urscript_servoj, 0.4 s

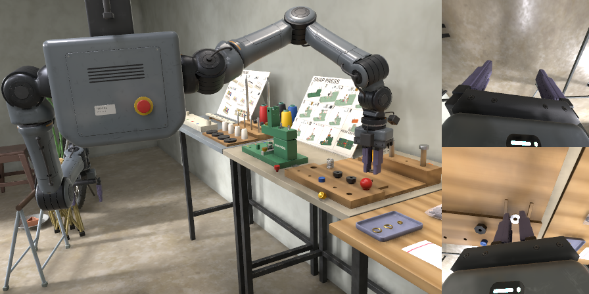R joints 140 62 72 101 59 16 -22, -102 -686 865, 1 1 -100, -85 -52 -1, 19. L joints 7 0 -4 95 3 -101 2, 469 220 672, 0 0 -100, 0 100 0, 94. Torso joints 331. Base. Camera -1126 -71 1268, 95 -16 -26, -18 -98 -7
servoj([2.4434, 1.0736, 1.2595, 1.7644, 1.0247, 0.2819, -0.3872]) # right
rq_move(202) # right
servoj([0.1139, 0.0014, -0.0767, 1.6562, 0.0472, -1.7697, 0.0298]) # left
rq_move(0) # left
set_torso([0.331])
set_base([0.000, 0.000, 0.0000])

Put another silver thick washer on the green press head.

servoj([2.3349, 0.7590, 1.3964, 2.0146, 1.0038, 0.3341, -0.4433]) # right
rq_move(255) # right
servoj([0.1138, 0.0009, -0.0754, 1.6566, 0.0470, -1.7701, 0.0288]) # left
set_base([0.000, 0.000, -0.0001])
